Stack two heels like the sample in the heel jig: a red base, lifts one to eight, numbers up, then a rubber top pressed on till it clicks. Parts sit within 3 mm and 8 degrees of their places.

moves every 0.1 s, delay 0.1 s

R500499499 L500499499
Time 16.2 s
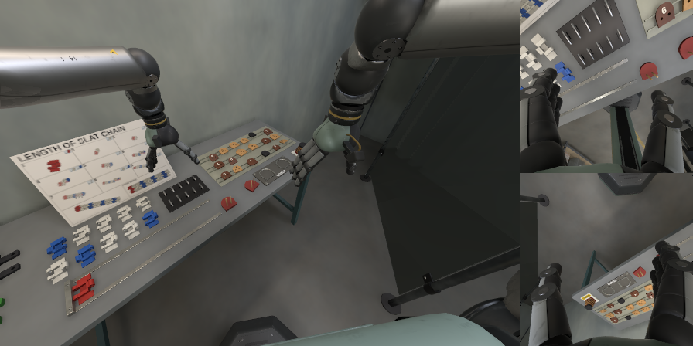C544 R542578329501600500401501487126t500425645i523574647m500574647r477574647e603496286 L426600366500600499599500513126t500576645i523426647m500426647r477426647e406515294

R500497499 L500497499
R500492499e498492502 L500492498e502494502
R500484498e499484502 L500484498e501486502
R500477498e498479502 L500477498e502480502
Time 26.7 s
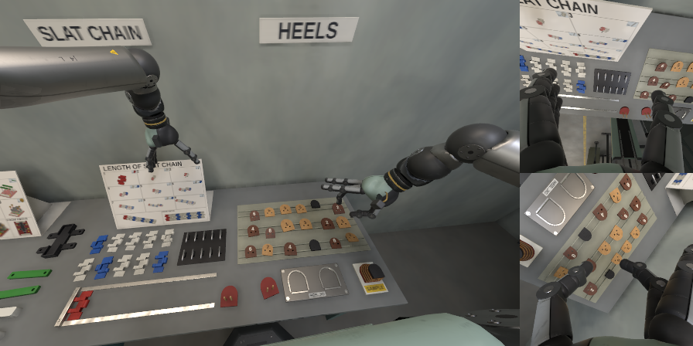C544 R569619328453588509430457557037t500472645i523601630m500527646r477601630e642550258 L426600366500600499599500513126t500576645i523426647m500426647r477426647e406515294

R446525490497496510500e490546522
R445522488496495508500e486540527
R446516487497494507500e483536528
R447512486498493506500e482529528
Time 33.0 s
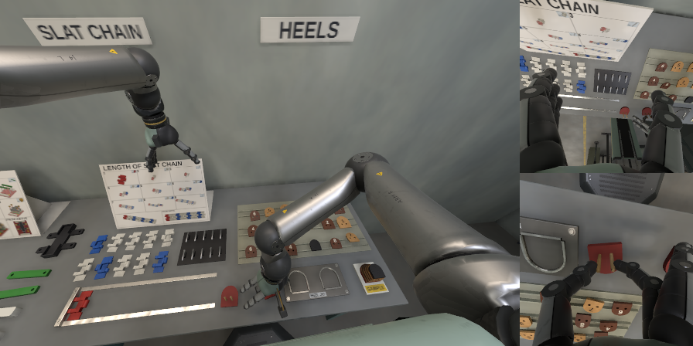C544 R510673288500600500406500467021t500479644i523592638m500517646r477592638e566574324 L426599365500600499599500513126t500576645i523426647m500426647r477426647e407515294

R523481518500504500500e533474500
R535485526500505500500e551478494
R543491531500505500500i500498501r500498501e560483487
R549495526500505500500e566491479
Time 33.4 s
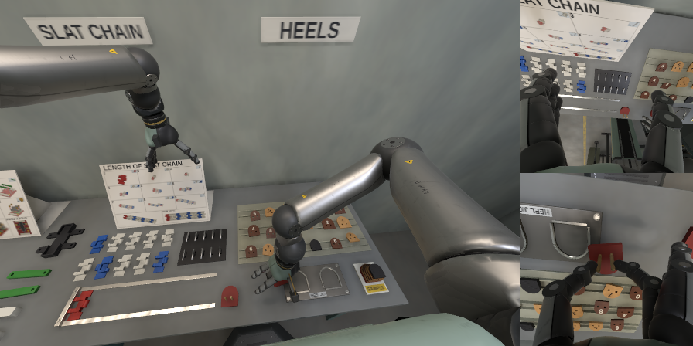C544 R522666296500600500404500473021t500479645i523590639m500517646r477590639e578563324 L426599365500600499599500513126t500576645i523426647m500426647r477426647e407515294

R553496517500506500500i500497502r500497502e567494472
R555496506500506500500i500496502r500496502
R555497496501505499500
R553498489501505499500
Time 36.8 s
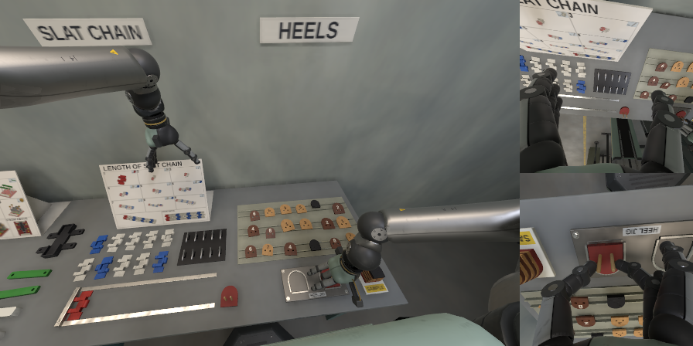C544 R566672294500600503401500489025t500477645i523578645m500520646r477578645e631564286 L426600366500600499599500513126t500576645i523426647m500426647r477426647e406515294

Rt500490500i500514492m500511500r500514492
Rt500488500i500515491m500512500r500515491
Rt500488500i500513491m500512500r500513491
Rt500489500i500512491m500511500r500512491
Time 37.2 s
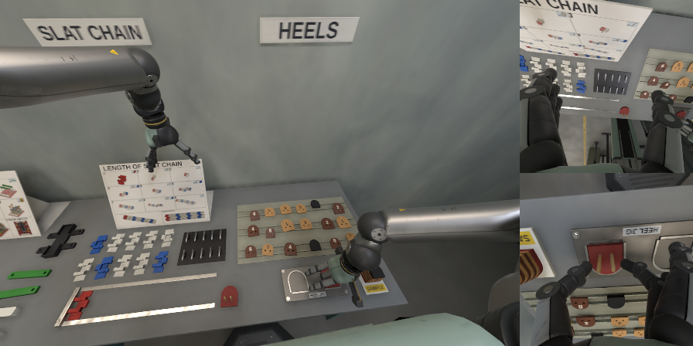C544 R566672294500600503401500489043t500469645i523590639m500530647r477590639e631564286 L426600366500600499599500513126t500576645i523426647m500426647r477426647e406515294

hold
Ri500506495r500506495
hold
hold
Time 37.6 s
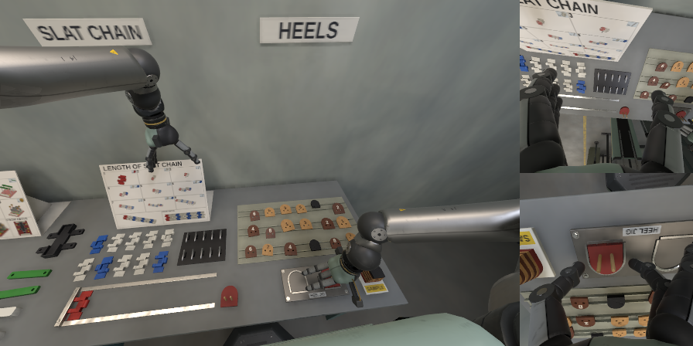C544 R566672294500600503401500489063t500459645i523602630m500540647r477602630e631564286 L426600366500600499599500513126t500576645i523426647m500426647r477426647e406515294

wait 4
R499498500
R498493504
R494489512
R486488526
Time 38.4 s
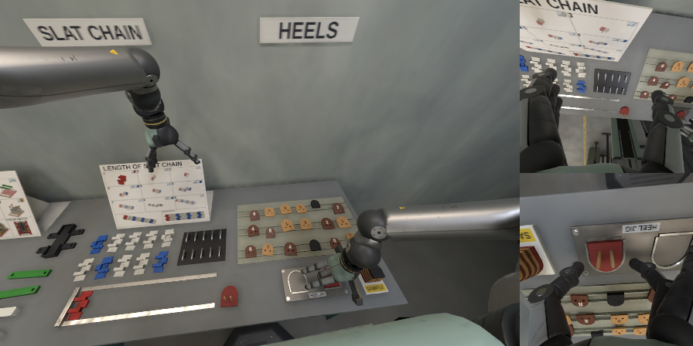C544 R565671295500600503401500489064t500458645i523602629m500540647r477602629e630563286 L426600366500600499599500513126t500576645i523426647m500426647r477426647e406515294

R478491538499499500500
R473495544
R471498545499499499500e465497538
R471500545e464498535
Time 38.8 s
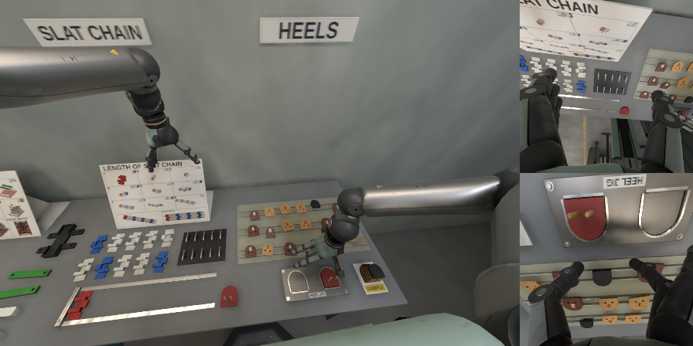C544 R556668312500600502401500488064t500458645i523602629m500540647r477602629e622562297 L426600366500600499599500513126t500576645i523426647m500426647r477426647e406515294

R470500545500498500500e465499530
R471500544e464498527
R471500545500499500500
R472502543500499500500
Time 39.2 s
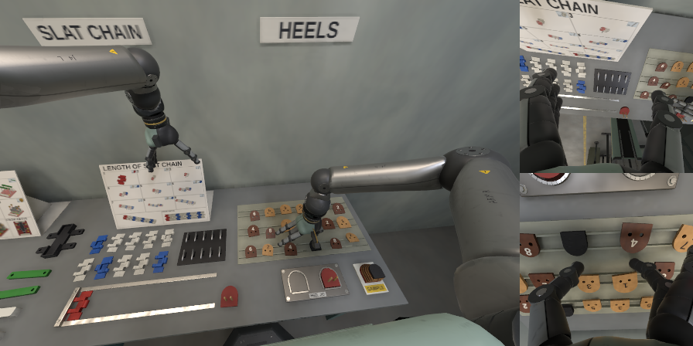C544 R544668332500600501401500486064t500458645i523602629m500540647r477602629e607561311 L426599365500600499599500513126t500576645i523426647m500426647r477426647e406515294

R474503540500499500500
R482504529500499500500
R490505515
R496503505
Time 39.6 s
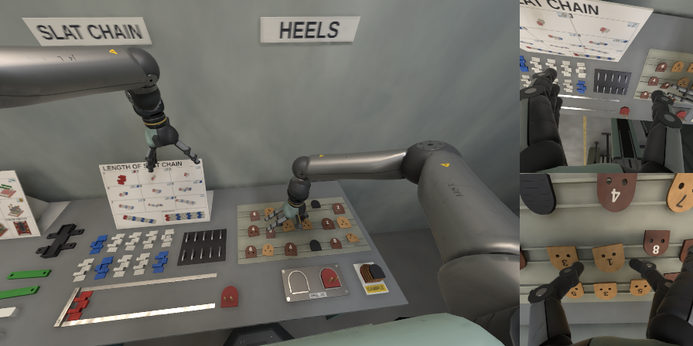C544 R535670347501600499401501485064t500458645i523602629m500540647r477602629e593562319 L426600365500600499599500513126t500576645i523426647m500426647r477426647e407515293

hold
R501499499
hold
hold
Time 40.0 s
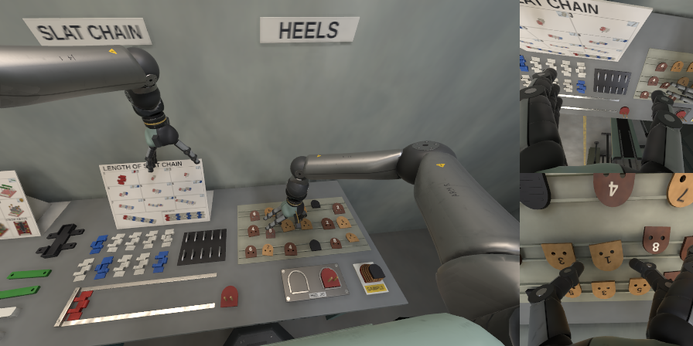C544 R534671348500600500401500485064t500458645i523602629m500540647r477602629e591563320 L426599365500600499599500513126t500576645i523426647m500426647r477426647e406515294

hold
R500505498
R500511498
R499516498
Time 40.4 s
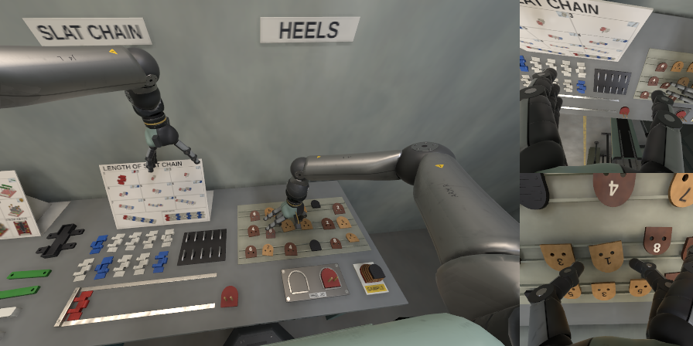C544 R534673348500600500401500485064t500458645i523602629m500540647r477602629e591563319 L426600365500600499599500513126t500576645i523426647m500426647r477426647e406515294

R499518498500500501500
R500515498
R500510498
R499504499
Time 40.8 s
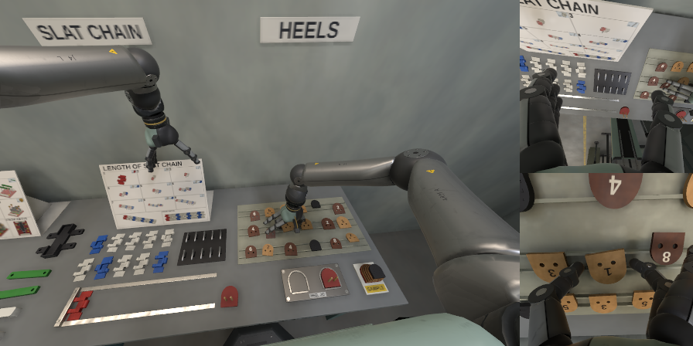C544 R534680348500600500401500485064t500458645i523602629m500540647r477602629e590568319 L426600365500600499599500513126t500576645i523426647m500426647r477426647e406515294

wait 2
Rt500502500m500498500
Rt500505500m500495500
hold
Rt500505500m500495500
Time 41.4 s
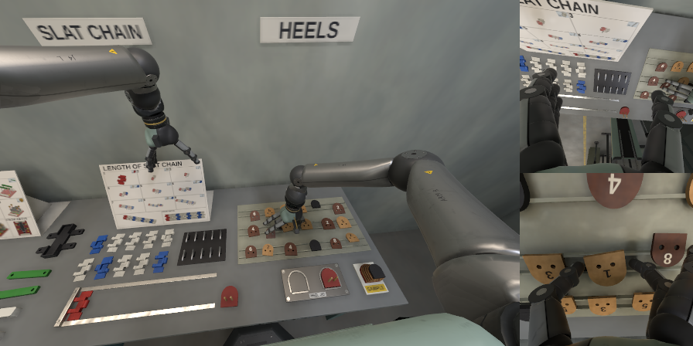C544 R533680348500600500401500485062t500460645i523602629m500539647r477602629e590569319 L426600365500600499599500513126t500576645i523426647m500426647r477426647e406515294

Rt500505500m500495500
Rt500505500m500495500
Rt500503499m500495499
Rt500509498i500496504m500486497r500496504
Rt500515497i500494505m500476494r500494505
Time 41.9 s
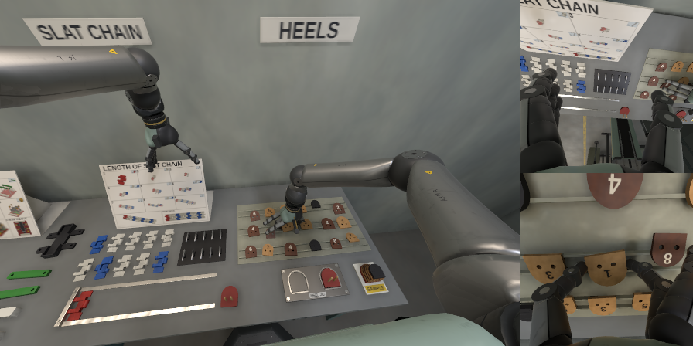C544 R533680348500600500401500485053t500464645i523602629m500535647r477602629e590569319 L426600365500600499599500513126t500576645i523426647m500426647r477426647e406515294

Rt500516496i500494505m500475493r500494505
R501498499t500518496i500494505m500474493r500494505
R501492497500501500500i500494505r500494505
R503485494500502500500i500493505r500493505e504490500
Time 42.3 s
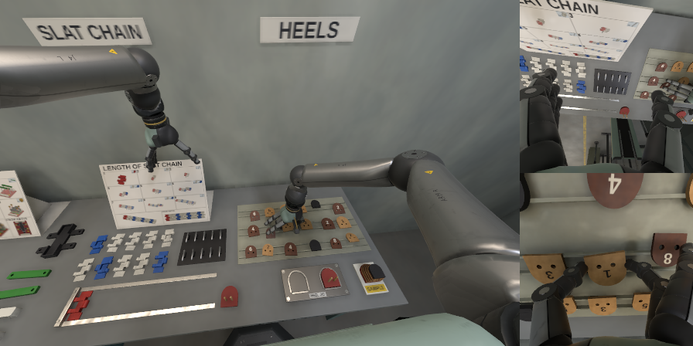C544 R534680348500600500401500485051t500465645i523597634m500533646r477597634e590569319 L426600365500600499599500513126t500576645i523426647m500426647r477426647e406515294

R511481483500503500500i500494504r500494504
R519480471500503500500
R525483462500503500500i500495503r500495503
R528487458500503500500
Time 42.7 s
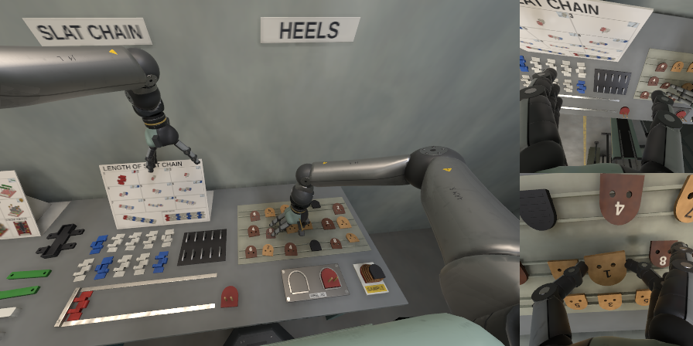C544 R538673341500600500401500488050t500465645i523589640m500533646r477589640e598564316 L426600365500600499599500513126t500576645i523426647m500426647r477426647e406515293

R529491456500503500500i500495503r500495503
R530492455500503500500e532495476
R529492455499503500500
R528491457499503500500
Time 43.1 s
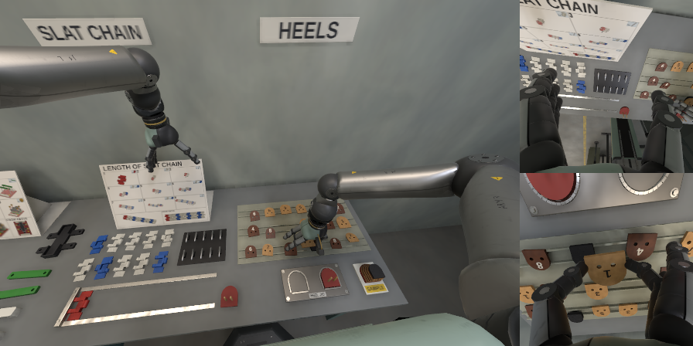C544 R550669322499600501400499493050t500465645i523585642m500533646r477585642e613562306 L426599365500600499599500513126t500576645i523426647m500426647r477426647e406515294

R529493456499503499500
R527495459500503499500
R520497469500503500500
R512499481
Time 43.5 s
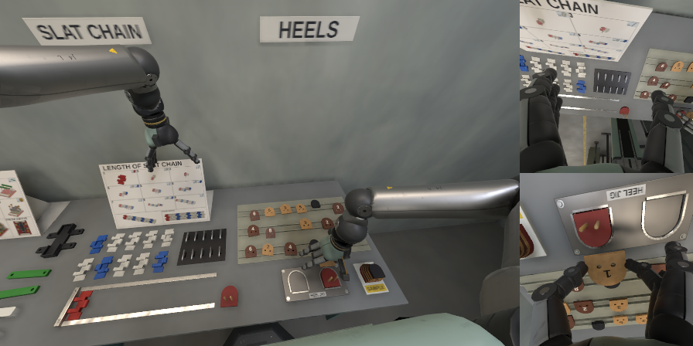C544 R562665304500600500400500498050t500465645i523584643m500533646r477584643e627561292 L426599365500600499599500513126t500576645i523426647m500426647r477426647e406515294

R505500491
hold
hold
R499500499500501499500
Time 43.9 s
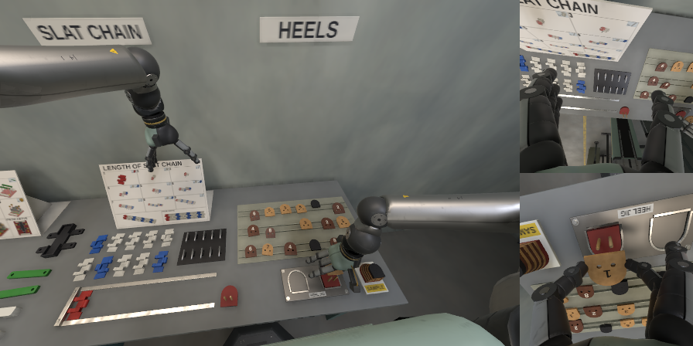C544 R565665299499600500400499499050t500465645i523584643m500533646r477584643e631561286 L426599366500600499599500513126t500576645i523426647m500426647r477426647e406515294

hold
R500499498500500500500
hold
hold
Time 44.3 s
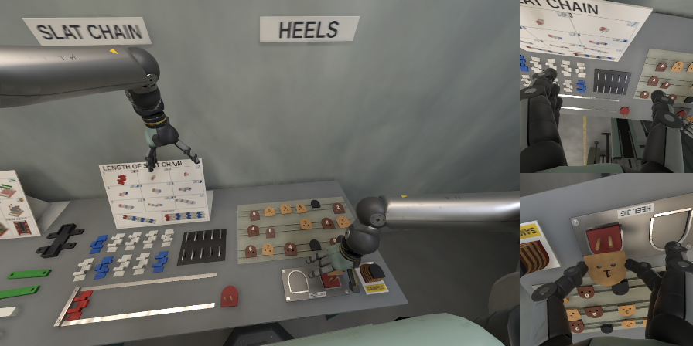C544 R566665299500600500400500500050t500465645i523584643m500533646r477584643e630561287 L426599366500600499599500513126t500576645i523426647m500426647r477426647e406515294

R499499500
hold
R499499500
R499499500
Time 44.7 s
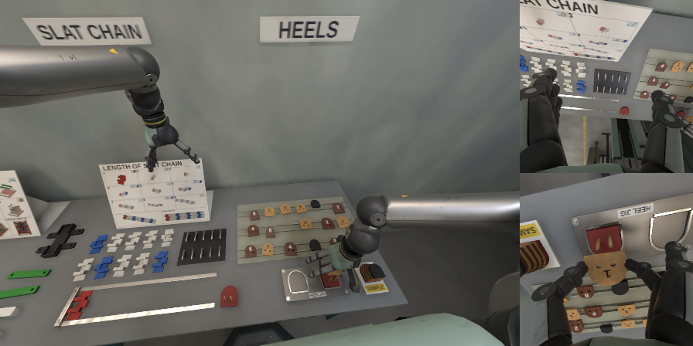C544 R565665299500600500400500500050t500465645i523584643m500533646r477584643e630561287 L426599366500600499599500513126t500576645i523426647m500426647r477426647e406515294

hold
hold
hold
R500501493501499500500
R500502488503499500500
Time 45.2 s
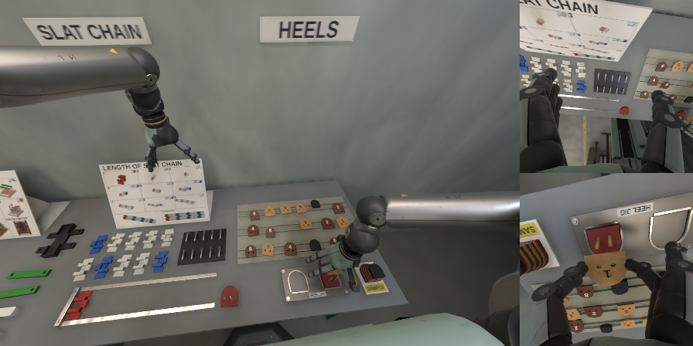C544 R565665300500600500400500500050t500465645i523584643m500533646r477584643e630561287 L426599366500600499599500513126t500576645i523426647m500426647r477426647e406515294

R500502485503498500500e503500496
R500501486503498500500
R500501492
R499502497
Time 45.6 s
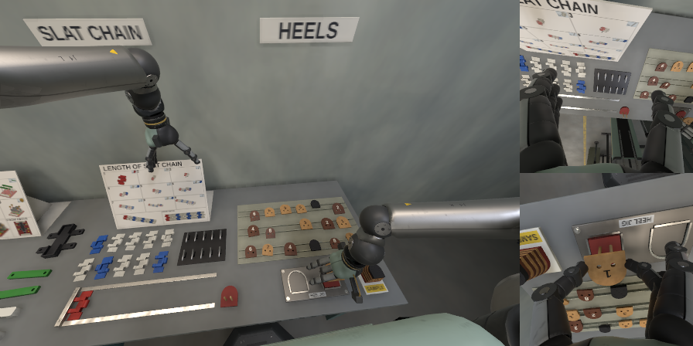C544 R565667295500600504400500497050t500465645i523584643m500533646r477584643e631562285 L426600366500600499599500513126t500576645i523426647m500426647r477426647e406515294

R499503499
R500503499
R500503499
R500503499
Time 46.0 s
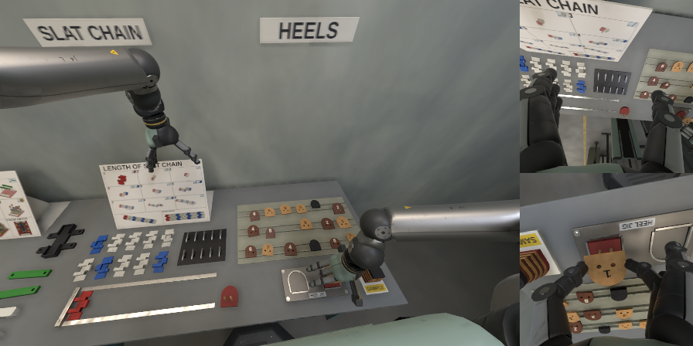C544 R566668294500600504400500497050t500465645i523584643m500533646r477584643e632563285 L426600366500600499599500513126t500576645i523426647m500426647r477426647e406515294

hold
R499500499
hold
hold
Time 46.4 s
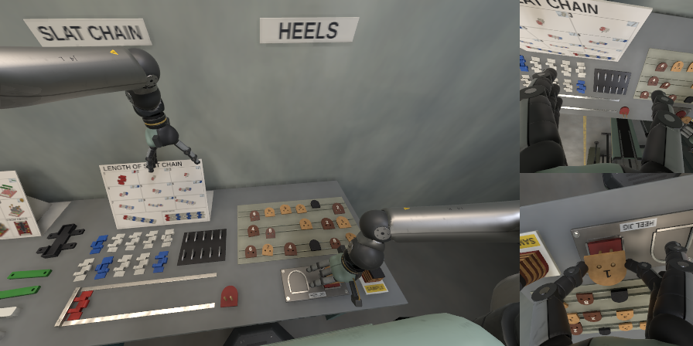C544 R565669294500600504400500497050t500465645i523584643m500533646r477584643e631563285 L426600366500600499599500513126t500576645i523426647m500426647r477426647e406515294

hold
hold
R500499498
hold
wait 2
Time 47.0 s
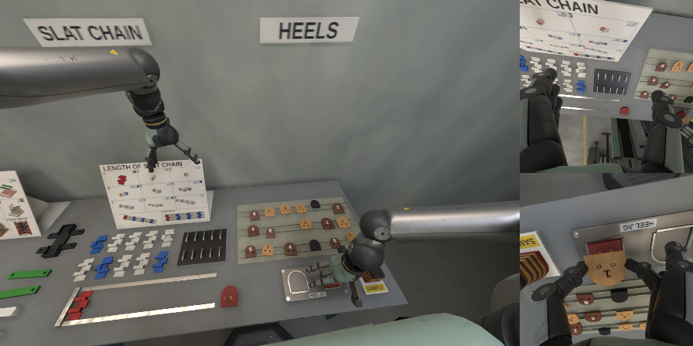C544 R566669294500600504400500497050t500465645i523584643m500533646r477584643e631563285 L426600366500600499599500513126t500576645i523426647m500426647r477426647e406515294

R500505499
R500511499
R500516499
R499518499
